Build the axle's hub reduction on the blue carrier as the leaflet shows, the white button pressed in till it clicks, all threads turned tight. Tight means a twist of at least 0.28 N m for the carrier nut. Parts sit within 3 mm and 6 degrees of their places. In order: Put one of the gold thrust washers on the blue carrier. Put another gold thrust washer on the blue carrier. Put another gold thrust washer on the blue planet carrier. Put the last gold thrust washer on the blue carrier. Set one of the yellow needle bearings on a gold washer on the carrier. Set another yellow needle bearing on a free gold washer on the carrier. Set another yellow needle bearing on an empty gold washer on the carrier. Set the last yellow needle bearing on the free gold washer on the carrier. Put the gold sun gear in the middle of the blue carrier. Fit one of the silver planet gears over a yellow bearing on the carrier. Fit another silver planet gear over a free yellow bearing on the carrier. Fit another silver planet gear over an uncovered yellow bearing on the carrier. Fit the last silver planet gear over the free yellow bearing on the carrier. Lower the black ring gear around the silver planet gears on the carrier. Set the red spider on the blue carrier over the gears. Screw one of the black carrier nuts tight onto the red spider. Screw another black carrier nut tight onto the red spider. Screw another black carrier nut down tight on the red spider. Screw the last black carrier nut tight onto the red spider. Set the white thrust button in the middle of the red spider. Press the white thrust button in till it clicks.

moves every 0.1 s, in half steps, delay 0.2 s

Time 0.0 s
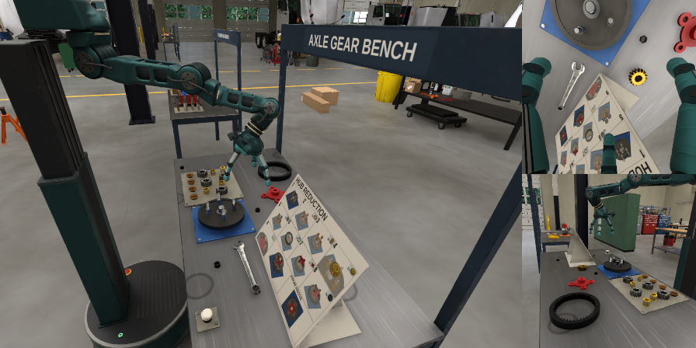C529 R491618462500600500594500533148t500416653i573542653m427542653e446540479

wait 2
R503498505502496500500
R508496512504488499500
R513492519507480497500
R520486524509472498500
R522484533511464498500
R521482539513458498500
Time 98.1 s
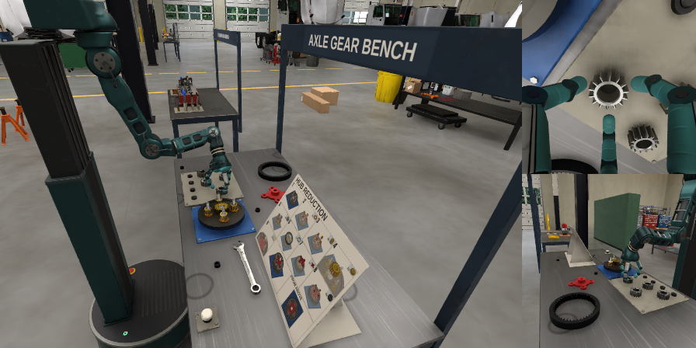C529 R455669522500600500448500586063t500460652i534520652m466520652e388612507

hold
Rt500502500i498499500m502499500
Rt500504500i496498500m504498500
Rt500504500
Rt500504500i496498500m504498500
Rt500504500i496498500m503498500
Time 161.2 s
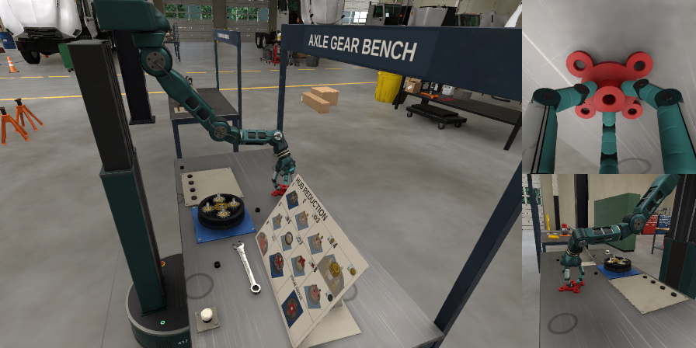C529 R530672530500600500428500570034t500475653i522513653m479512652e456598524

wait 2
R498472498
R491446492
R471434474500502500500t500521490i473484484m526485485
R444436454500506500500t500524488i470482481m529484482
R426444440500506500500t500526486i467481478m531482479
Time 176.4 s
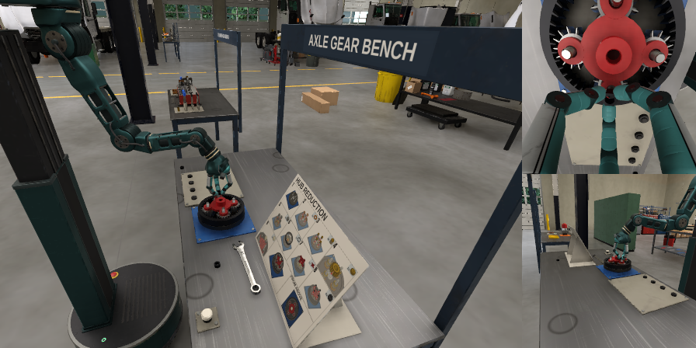C529 R458652486500600500401500516013t500487652i513508651m487508651e375595489

Ri475487483m525487483
Rt500518490i475487483m525487483
R502502500500510500500i475487483m525487483
R502502500500546500500i475487483m525487483
R502502500500582502500i475487483m525487483
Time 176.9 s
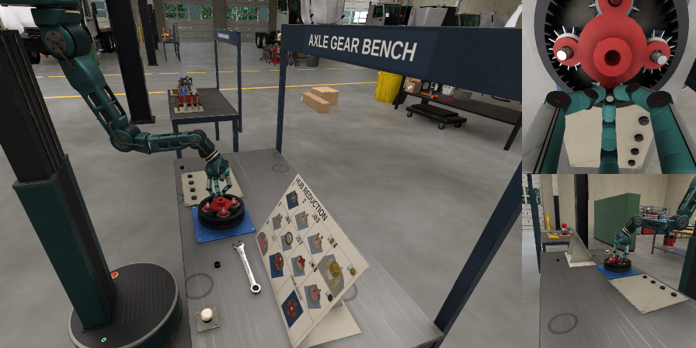C529 R458654486500600500401500516013t500487651i513508651m487508651e374596489

R500502500500602500500i475487483m525487483
R500502500500612498500i475487483m525487483
R500502502500618498500i475487483m525488483
R500502502501618496500i475487483m525488483
R500502502501618494500i475487483m525488483
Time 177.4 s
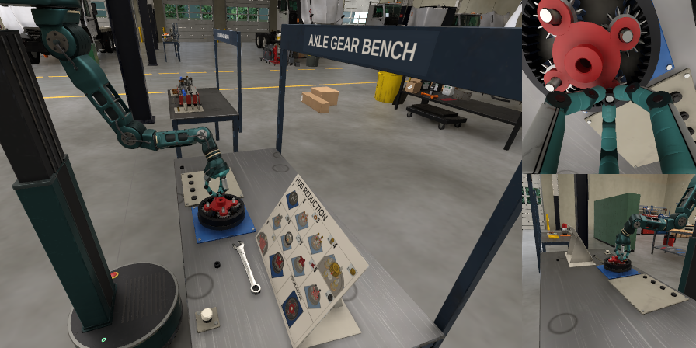C529 R458654486501600501445500583013t500486652i513508651m487507651e384592493

R502502502503618495500i475487483m525488483
R502502502505616497500i475487483m525488483
R502502502506616499500i475487483m525488483
R502502502506618501500i475487483m525488483
R504502503506618501500i475487483m525488483
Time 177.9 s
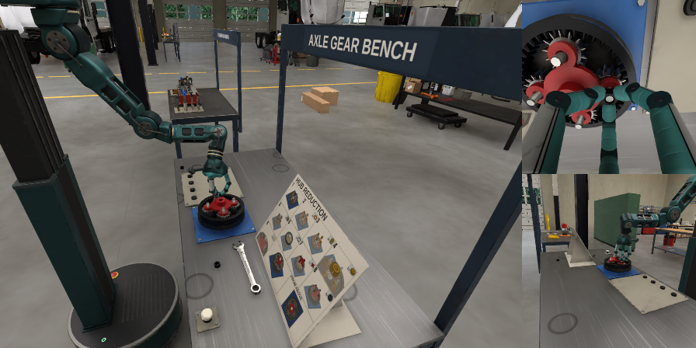C529 R457654486506600500537497593013t500486652i513508651m487507651e396584495

R504502503506616501500i475487483m525488483
R504502503506616501500i475487483m525488483
R504502503508618500500i475487483m525488483
R504502503508616500500i475487483m525488483
R504502503506616499500i475487483m525488483
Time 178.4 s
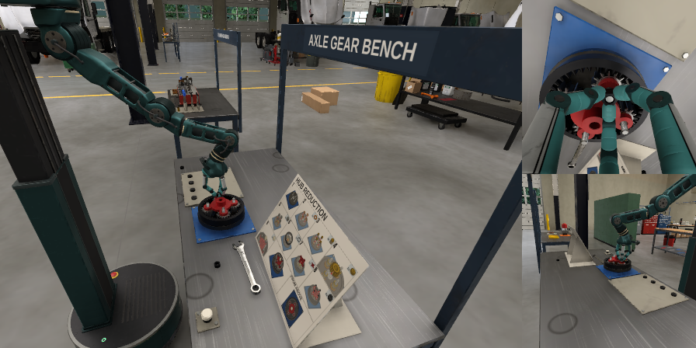C529 R457654486505600499599495511013t500486652i513508651m487508651e411570489

R504502503506616499500i475487483m525487483
R505502503507616497500i475487483m525487483
R505502503507616497500i475487483m525487483
R506502501506616499500i475487483m525487483
R506502501508616502500i475487483m525487483
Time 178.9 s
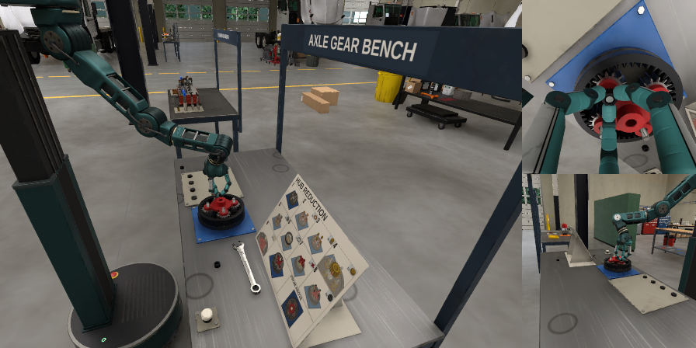C529 R457654486505600499548496412013t500486652i513508651m487508651e398582481

R506502501505618503500i475487483m525487483
R504502501503618505500i475487483m525487483
R504502501502616502500i475487483m525487483
R504502501500616500500i475487483m525487483
R502502500500612500500i475487483m525487483
